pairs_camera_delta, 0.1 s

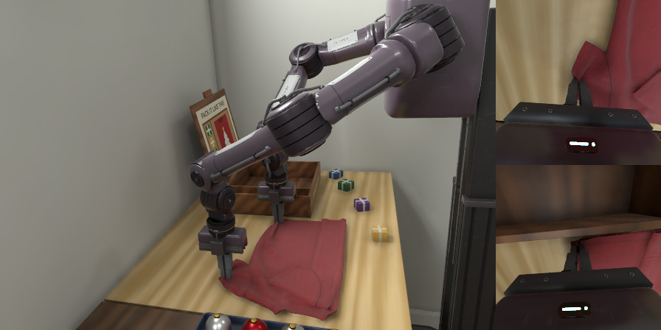R 97 171 1259, 8 94 33, 96 1 -28, 5. L -54 271 1010, 7 94 33, 96 2 -27, 4. Base. Camera 604, -8 -94 -33

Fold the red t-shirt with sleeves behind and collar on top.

R: position x=-17 y=-5 z=+2 rotation rx=-0.2 ry=-0.6 rz=+0.2 grip=+2 | L: position x=-18 y=-4 z=+3 grip=+3 | base forward=+0 left=+0 turn_left=+0.0
